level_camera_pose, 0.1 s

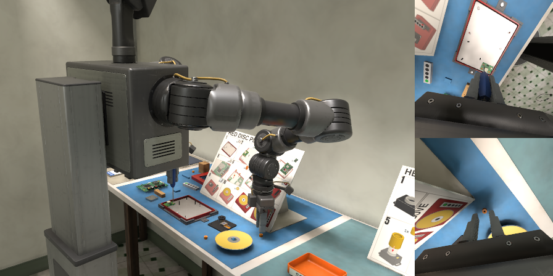R 180 585 1105, -1 100 0, 14 0 -99, 24. L -130 508 1327, 0 100 0, -64 0 -77, 19. Base. Camera 622, 0 25 97, 100 -1 0
R545646526499600500514500401024 L468627582500600500436500423019 B500500500

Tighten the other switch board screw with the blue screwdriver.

L468627582500600500486500401000
